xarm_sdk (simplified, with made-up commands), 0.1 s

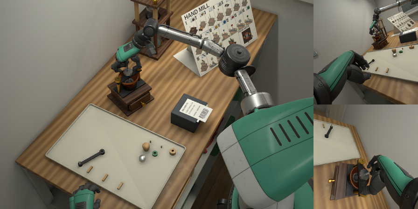R 620 -432 1018, 0 -2 -100, 89 45 -1, 26, tips 16 18 106, 16 76 108, 6 44 74, -10 41 66, -21 39 60. L 564 85 968, 1 -55 -83, -41 76 -51, 16, tips 15 -32 124, 21 -62 125, 4 -62 125, -13 -63 122, -28 -65 109. Base. Camera 256 473 2004, 16 -61 -78, -97 -25 -1
right.set_servo_cartesian([620.4, -432.1, 1017.8, -179.6, 1.1, 116.7])
right.set_gripper_position(235)
right.move_thumb(16.0, 18.4, 106.1)
right.move_index(16.1, 76.1, 107.8)
right.move_middle(6.3, 43.6, 74.0)
right.move_ring(-9.9, 40.7, 65.7)
right.move_little(-21.0, 39.5, 59.7)
left.set_servo_cartesian([564.1, 85.0, 967.5, -148.7, -12.7, -159.4])
left.set_gripper_position(138)
left.move_thumb(15.3, -31.6, 124.3)
left.move_index(21.0, -62.3, 125.0)
left.move_middle(3.8, -62.1, 125.3)
left.move_ring(-12.6, -62.6, 121.6)
left.move_little(-27.8, -65.0, 109.2)
base.move(0.0, 0.0, 0.0)

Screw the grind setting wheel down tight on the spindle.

right.set_servo_cartesian([621.5, -430.3, 1016.8, -180.1, 1.1, 139.6])
right.move_thumb(15.9, 18.0, 106.6)
right.move_index(16.2, 76.0, 107.1)
right.move_ring(-9.9, 40.7, 65.6)
right.move_little(-20.7, 39.5, 59.8)
left.set_servo_cartesian([564.3, 85.1, 967.6, -148.7, -12.7, -159.4])
left.set_gripper_position(139)
left.move_thumb(15.4, -31.4, 124.3)
left.move_index(21.0, -62.4, 124.8)
left.move_middle(3.9, -62.6, 125.0)
left.move_ring(-12.6, -63.1, 121.7)
left.move_little(-27.8, -64.2, 109.2)
base.move(0.1, 0.0, 0.0)
